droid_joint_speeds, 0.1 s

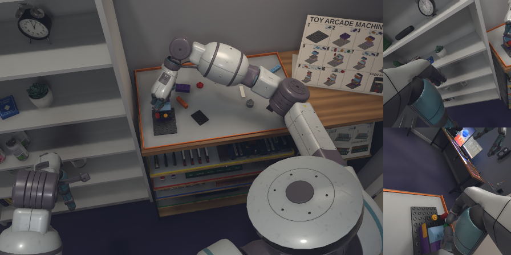R joints 119 22 -66 73 111 -85 -71, 821 52 90, 13 13 -98, -49 87 5, 0, tips 24 44 133, 27 73 136, 8 56 81. L joints 52 91 22 120 91 -90 31, 561 472 275, 0 0 -100, -100 0 0, 119, tips 21 14 152, 30 -130 154, 6 -130 154. Torso joints 267. Camera 28 340 1183, 49 -26 -83, -47 -88 0

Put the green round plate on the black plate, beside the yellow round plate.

[-0.11, 0.22, 0.04, 0.44, -0.09, 0.20, 0.38, 1.00, 0.000, 0.000, 0.000, 0.000, 0.000, 0.000, 0.000, 0.000, 0.000, 0.00, 0.00, 0.00, -0.01, 0.00, 0.00, -0.01, 0.00, 0.000, 0.000, 0.000, 0.000, 0.000, 0.000, 0.000, 0.000, 0.000, 0.000]
